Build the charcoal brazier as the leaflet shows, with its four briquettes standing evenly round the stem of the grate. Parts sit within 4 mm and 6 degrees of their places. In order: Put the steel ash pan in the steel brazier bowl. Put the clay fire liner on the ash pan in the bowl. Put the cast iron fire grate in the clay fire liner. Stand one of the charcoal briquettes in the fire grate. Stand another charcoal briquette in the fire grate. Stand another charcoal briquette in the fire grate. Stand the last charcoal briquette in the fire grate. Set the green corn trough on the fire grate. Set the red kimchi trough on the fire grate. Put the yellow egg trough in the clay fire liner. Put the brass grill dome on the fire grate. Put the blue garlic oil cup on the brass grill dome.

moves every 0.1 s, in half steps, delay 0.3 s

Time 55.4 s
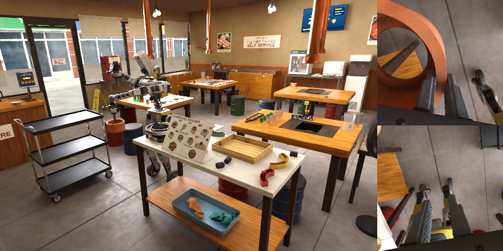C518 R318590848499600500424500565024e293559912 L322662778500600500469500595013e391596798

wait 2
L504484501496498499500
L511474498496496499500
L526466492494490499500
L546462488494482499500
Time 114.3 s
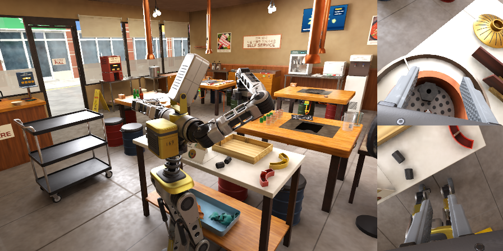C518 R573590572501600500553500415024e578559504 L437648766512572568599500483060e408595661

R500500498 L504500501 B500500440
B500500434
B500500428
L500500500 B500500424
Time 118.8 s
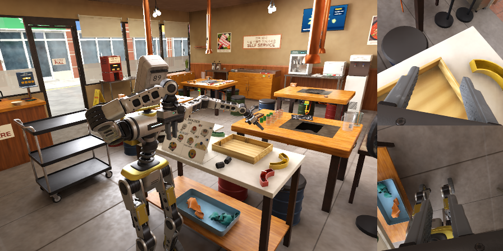C518 R479590485500600499431500427024e414559463 L631648666569572506509500400060e523595667

L496500507 B471499541
B462498554
R499498504 L495498505 B455497564
B451497570
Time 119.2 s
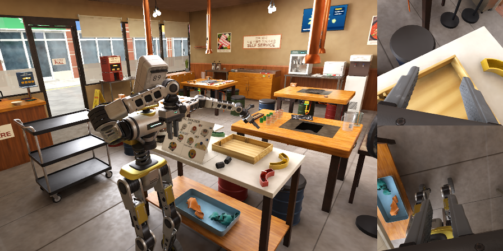C518 R480591490500600500435500424024e416559465 L623648679569572510514500401060e517595672

L498500502 B449497573
R500500500 L500500500 B450497572
B454497567
B460497558
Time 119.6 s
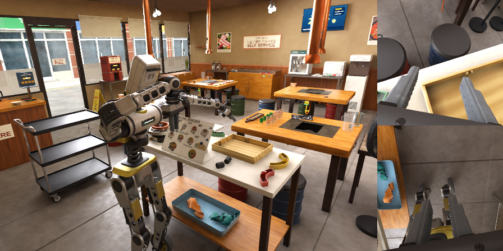C518 R479590517500600499454500411024e423559478 L577648733565572525535500406060e472595704

B467498547
R501502496 L503500497 B477499534
L505500497 B488500519
hold
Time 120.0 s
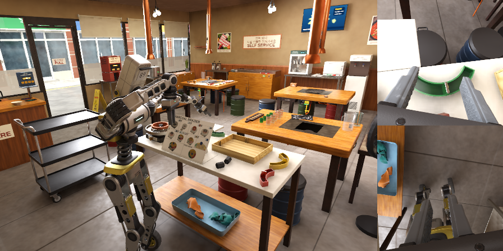C518 R474590537501600499470500405024e426559489 L532647767560572535551500414060e434595720

L507502495
R500500498
hold
hold
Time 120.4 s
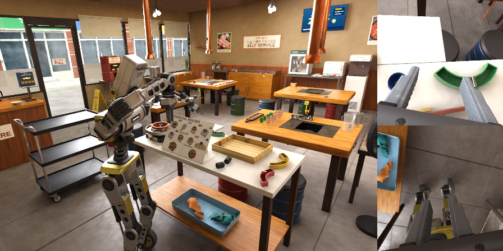C518 R473590541501600499473500404024e427559491 L524647772559572537554500416060e427595722

hold
hold
B501500501
B508500510
B520500525
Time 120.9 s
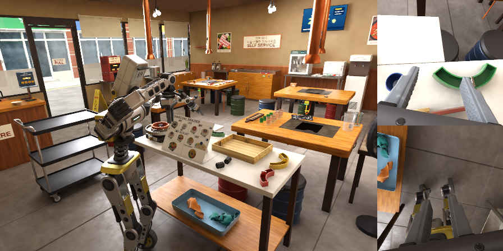C518 R473590540501600500473500404024e426559491 L524648772558572538554500416060e428595722

L502502500 B533501543
R508502502 L502504500 B543502556
L500502502 B549503564
L499502504 B550503565
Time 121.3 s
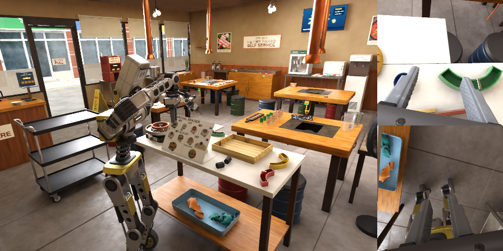C518 R481590543501600500478500402024e433559491 L520647777557572540558500419060e427595722

L500500502 B547503561
B538502550
B526501535
L500498498 B512500516
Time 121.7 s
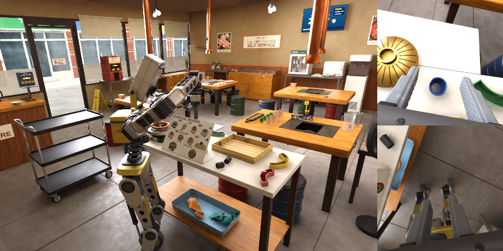C518 R510590557501600500496500400024e471559497 L505648795548572550572500431060e423595723

R495498497
L503498497
hold
L502502500
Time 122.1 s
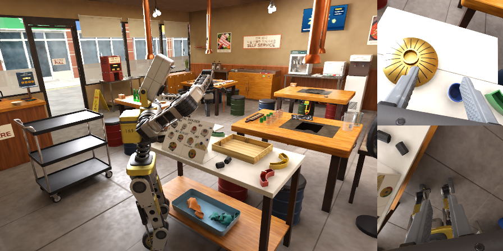C518 R523590566500600500505500400024e494559504 L497648802544572554578500437060e421595723

hold
hold
L512496492498504502500
L526492483495510503500
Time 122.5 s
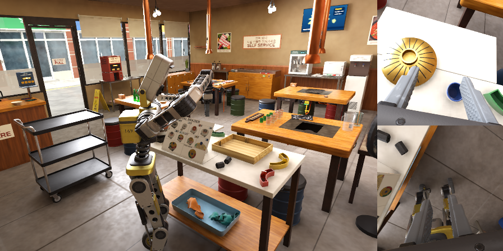C518 R522590565501600500505500400024e493559504 L498648801544572554578500437060e421595723

L548492468492520506500
L568496452490530510500
L584500435488538516500
L595502423488542518500
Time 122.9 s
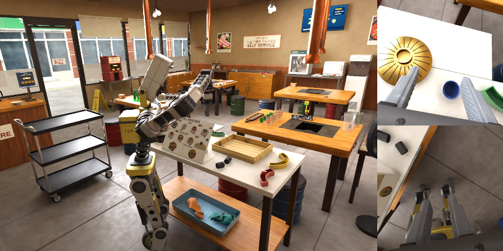C518 R522590565501600500505500400024e494559504 L503646797546575548573500431060e424596723

L597504413487544520500
L592506408489546520500
L587508407491548523500
L583508404493546523500
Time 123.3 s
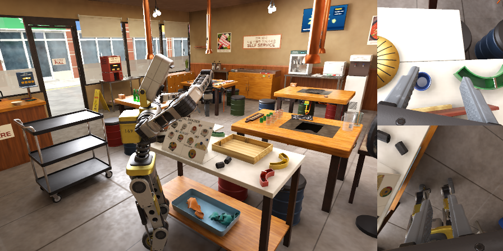C518 R522590565501600500505500400024e494559504 L522647782547584527549500413060e438599724

L578510401495546523500
L572510397497548524500e590496473
L566510396499548524500
L563508395501546525500
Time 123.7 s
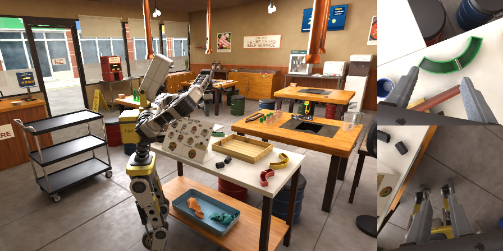C518 R522590565501600500505500400024e494559504 L538648763539591509520500402060e452601722

L555512391503548525500
L552510389504548526500
L546510387509548525500
L542512386511548523500
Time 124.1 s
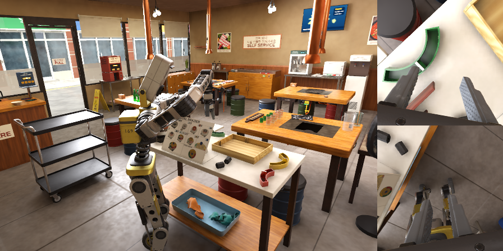C518 R522590565501600500505500400024e494559504 L554651738520598496480500402060e476600712

L536514387511550523500
L532512386514550522500
L526512385516550520500e551494436
L522514386518550518500
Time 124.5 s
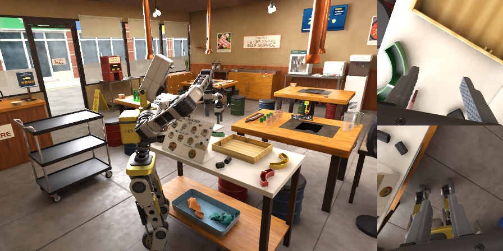C518 R522590565501600500505500400024e494559504 L562653717504600498450500413060e488600703

L518514385521550517500
L512516384521550515500
L508516385522552513500
L501516385524552512500
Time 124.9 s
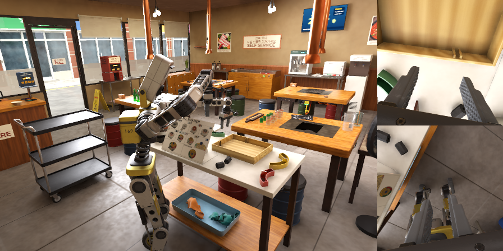C518 R522590565501600500505500400024e494559504 L567656692491599512422500438060e499600688

L497516385525552508500
L493516386525552506500e517498442
L489518387526552504500
L485520386527552500500
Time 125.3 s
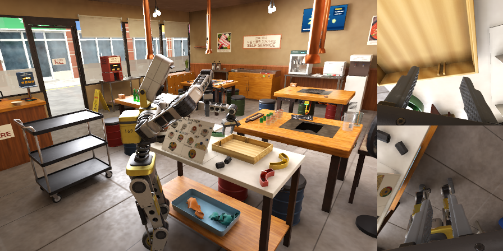C518 R522590565501600500505500400024e494559504 L568659667490594533404500472060e506602675

L478526388527552498500
L475526392526552496500
L473528402524548493500
L472530414520542492500
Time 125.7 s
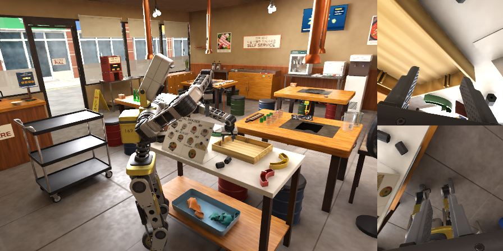C518 R522590565501600500505500400024e494559504 L566663643506585552401500511060e509602662

L477530431516534493500e500512453
L481530449512526494500e498510465
L489528469507516497500
L493524484502508498500
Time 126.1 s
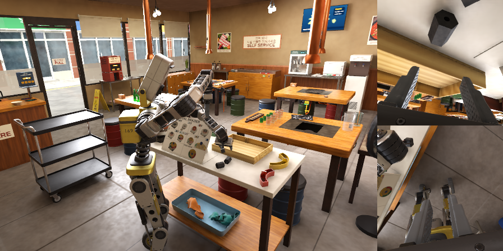C518 R522590565501600500505500400024e494559504 L559670621531573560411500546060e509606648

L499514494
L498504498500502500500
L500500500
hold
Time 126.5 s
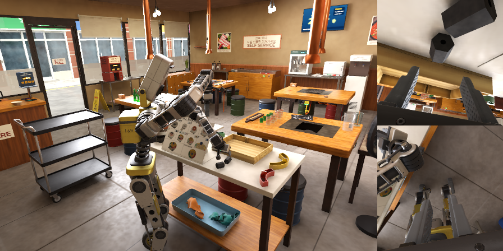C518 R522590565501600500505500400024e494559504 L558675616538571560415500553060e509609644

L502502500
L503514503
L507528506
L512546511
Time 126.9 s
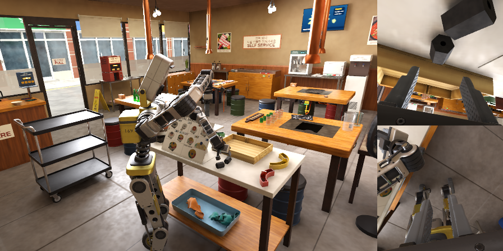C518 R522590565501600500505500400024e494559504 L558675616538571560415500553060e509609644

L513556513
L509556514
L508546512
L506534508
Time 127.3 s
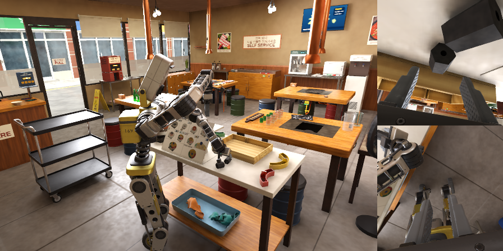C518 R522590565501600500505500400024e494559504 L560684618537571560415500553060e508614643

L505522505
L502512502
hold
hold
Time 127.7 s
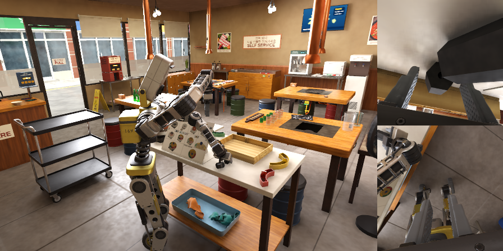C518 R522590565501600500505500400024e494559504 L561692620538571560415500553060e506619641

L500500500500498500460
L500500500500498500460
L498500500500500500460
L500500500500500500490
L500500502500500500490
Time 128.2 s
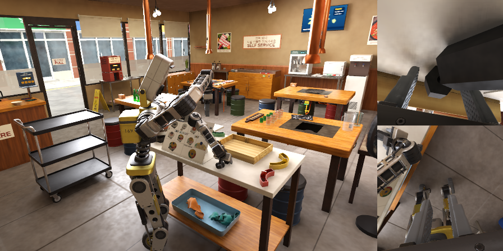C518 R522590565501600500505500400024e494559504 L561692621537571560415500553043e506620641

L500500500500500500490
hold
hold
hold
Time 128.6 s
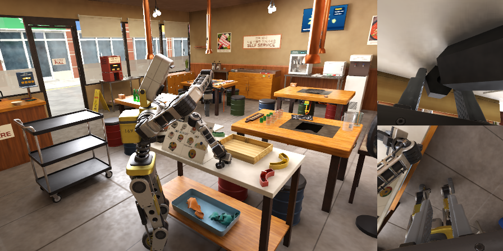C518 R522590565501600500505500400024e494559504 L561692621537571560415500553040e506620641

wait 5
L498500498
hold
hold
hold
L500486502
L500468502
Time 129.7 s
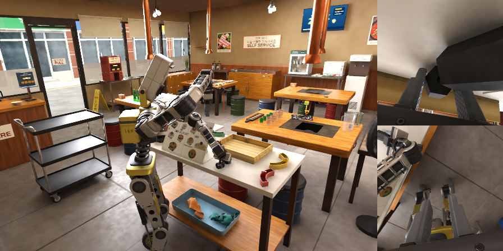C518 R522590565501600500505500400024e494559504 L561692620537571560415500553040e506620641

L502442500e513456515
L500422498
L500408500
L500406502
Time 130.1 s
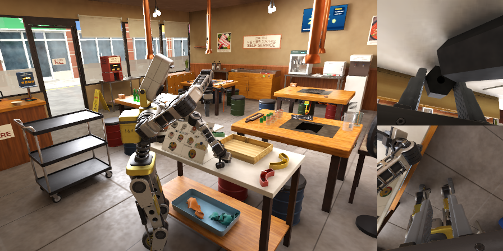C518 R522590565501600500505500400024e494559504 L561689621538571560415500553040e507618642

L500416502
L500432500
L500452500
L500470500
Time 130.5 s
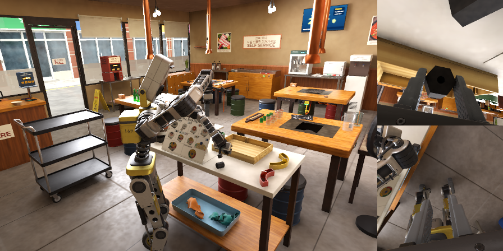C518 R522590565501600500505500400024e494559504 L561671620538571560415500553040e510606647

L500486500
hold
hold
B499500499
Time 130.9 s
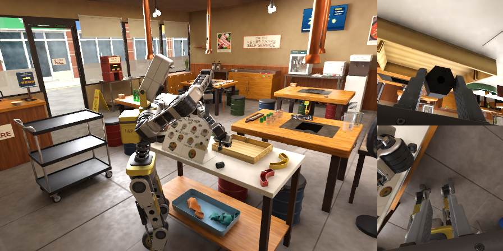C518 R522590565501600500505500400024e494559504 L561660620537571560415500553040e510600649

L500500500 B499500489
B500500472
L501500496 B501500455
R501500496 B500500444
B500500441
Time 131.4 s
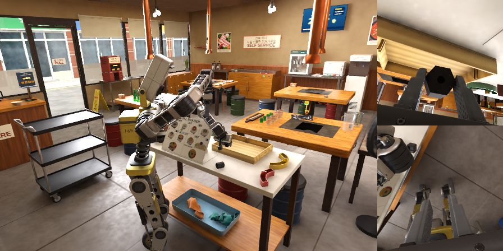C518 R522590565501600500504500400024e492559503 L561659619538571560416500554040e510600648

L498498500 B500500445
B500500458
B500500476
L502500502
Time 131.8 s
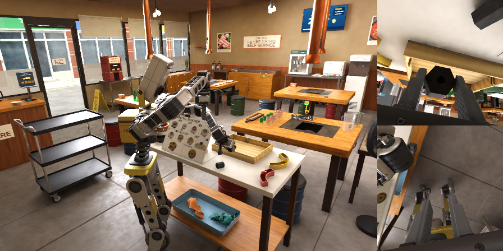C518 R516590550501600500489500401024e478559494 L564659598547571553425500566040e518600634

L501500504
hold
hold
R500500500
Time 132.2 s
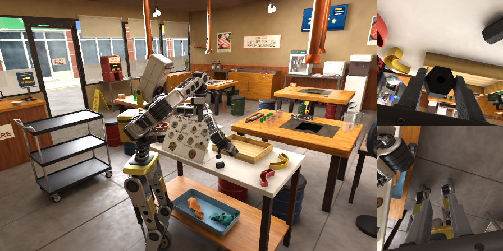C518 R512590542501600500480500402024e469559490 L563659586551571549431500572040e521600626

hold
hold
L504494511496494499500
L508488526493484496500
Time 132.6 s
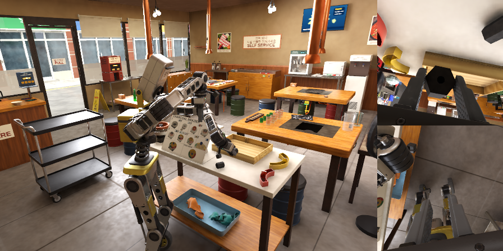C518 R513590543501600500481500402024e470559490 L563659587551571549430500572040e521600627

L517484551489472493500
L523484573483460492500
L524486594480448489500
L523488606476440486500
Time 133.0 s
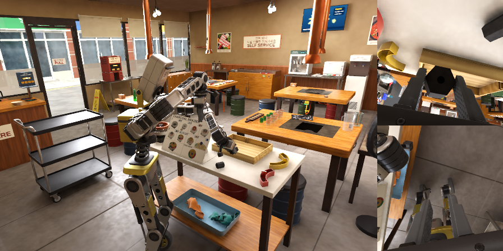C518 R513590543501600500481500402024e470559490 L565657592547572551423505564040e522599631

L518490611479436485500e503496579
L514490612479436483500e497494577
L510488611481436483500
L504490612483434484500
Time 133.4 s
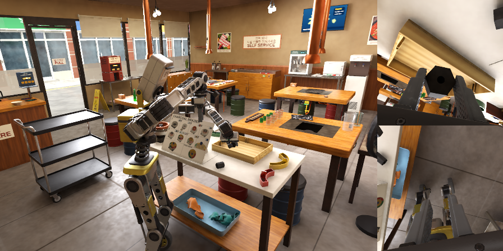C518 R513590543501600500481500402024e470559490 L570655611534577555407519530040e523599643

L498492610486434482500
Re498500500 L494492609488434481500e480484571
L488492608490434481500e476482570
L482492607490434481500e472490572
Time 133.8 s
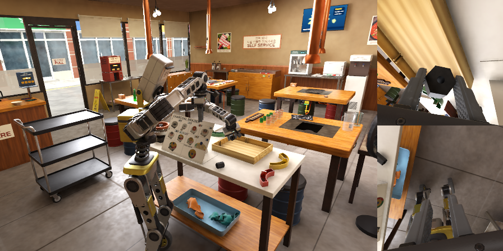C518 R513590543501600500480500402024e470559490 L571653635516581556407532480040e522599660

L479494604492434482500
L475492603494434482500
L469494602496434483500
L465494601496434481500
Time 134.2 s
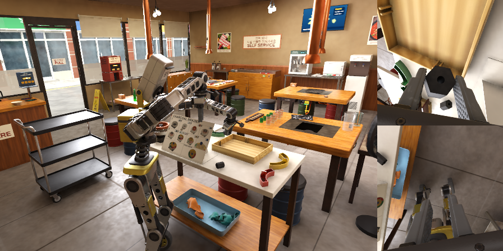C518 R513590543501600500481500402024e469559490 L568651661499585553438541433040e515597680

L462494598498434481500
L458494597500432484500
L454494594500432484500
Re498500500 L451494591502432482500e445494551
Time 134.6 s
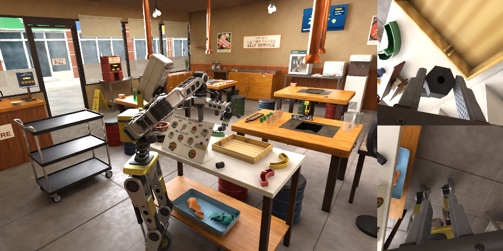C518 R513590543501600500480500402024e469559490 L562650680488587547478544413040e508597690

L446494586504434482500
L444494586504434484500
L440496583505432487500
L437496580505432487500
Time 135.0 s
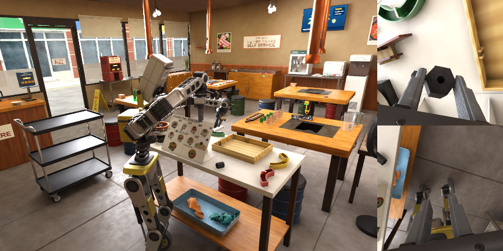C518 R513590543501600500480500402024e469559490 L551649700478590538529544415040e498597702

L433496577507434485500
L430496574509434486500
L427496570509432488500
L428496564507434489500
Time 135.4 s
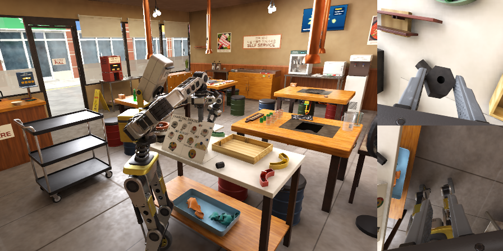C518 R513590543501600500480500402024e469559490 L538648717471591528570540441040e485598711

L434496555507440489500
L440496546508448492500
L443496543508450494500
L439498544508448494500
